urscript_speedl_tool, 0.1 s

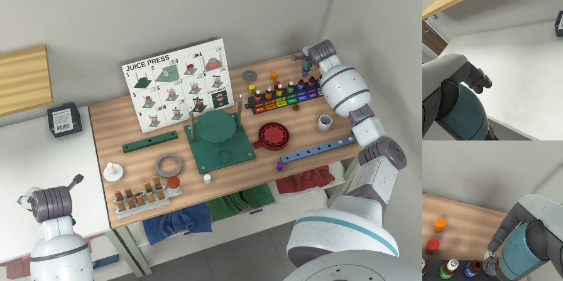R 390 1255 1152, -1 100 0, 14 0 99, 2, tips 21 43 153, 24 76 155, 9 55 79. L -511 1115 448, 0 100 0, 91 0 -41, 119, tips 21 14 152, 30 -130 154, 6 -130 154. Base. Camera 1406, -1 84 54, 100 1 0

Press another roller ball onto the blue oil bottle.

speedl(in_tool([0.000, 0.000, 0.000, 0.00, 0.00, 0.00]), a=5) # right
rq_move(255) # right
set_thumb([0.011, 0.001, 0.002]) # right
set_index([0.000, 0.000, 0.000]) # right
set_middle([0.000, 0.010, -0.009]) # right
speedl(in_tool([0.000, 0.000, 0.000, 0.00, 0.00, 0.00]), a=5) # left
rq_move(0) # left
set_thumb([0.000, 0.000, 0.000]) # left
set_index([0.000, 0.000, 0.000]) # left
set_middle([0.000, 0.000, 0.000]) # left
set_base([0.000, 0.000, 0.00])
